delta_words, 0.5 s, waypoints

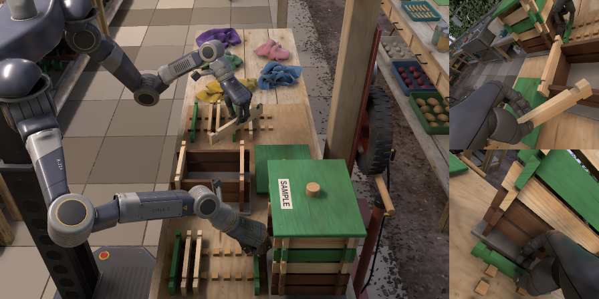R 46 945 728, 5 100 0, 100 -5 -3, 15, tips 15 32 125, 23 62 125, 6 62 126, -10 40 66, -21 39 60. L 13 824 1171, 3 100 -1, -70 3 72, 8, tips 15 -36 124, 24 -59 126, 7 -59 125, -10 -42 56, -22 -42 51. Base. Camera 1025, -2 63 78, 100 3 0

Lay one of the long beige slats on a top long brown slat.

R right 5 down 7 near 8 tipaway 0 close 1t500500500i500500500m500500500r500500500l500500499 L left 37 up 21 near 98 cw 21 close 8t501490497i499505498m500504498r500500500l500500500 B500500500
